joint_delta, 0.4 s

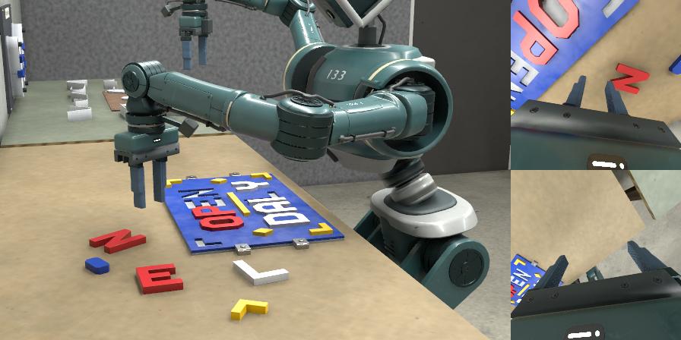R joints 21 121 -3 100 -57 103 -142, 301 -474 230, 0 0 -100, -51 -86 0, 110. L joints 92 36 -80 85 -89 101 -5, 518 182 64, 0 0 -100, 81 58 0, 36. Torso joints 249. Base. Camera 670 1396 422, -27 -93 -25, -96 27 0

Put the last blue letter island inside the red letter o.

R499500500500500500500500 L506506493317468493243500 B500500500
